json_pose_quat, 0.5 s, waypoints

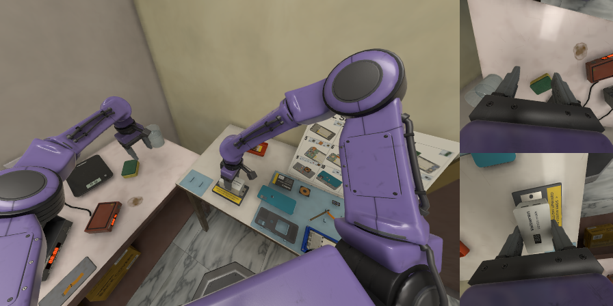R 454 -140 59, 1 0 -100, -68 74 0, 55. L 681 203 130, 1 0 -100, -68 74 0, 65. Base. Head -18 48. Camera 125 -24 628, 64 -21 -74, -31 -95 0
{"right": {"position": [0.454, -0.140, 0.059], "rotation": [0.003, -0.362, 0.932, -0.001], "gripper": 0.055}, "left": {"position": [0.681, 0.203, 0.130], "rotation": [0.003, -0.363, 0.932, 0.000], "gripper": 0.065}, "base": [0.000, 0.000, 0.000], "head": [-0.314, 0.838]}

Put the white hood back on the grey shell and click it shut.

{"right": {"position": [0.454, -0.141, 0.060], "rotation": [0.001, -0.362, 0.932, 0.003], "gripper": 0.078}, "left": {"rotation": [0.001, -0.363, 0.932, 0.000]}, "head": [-0.304, 0.838]}
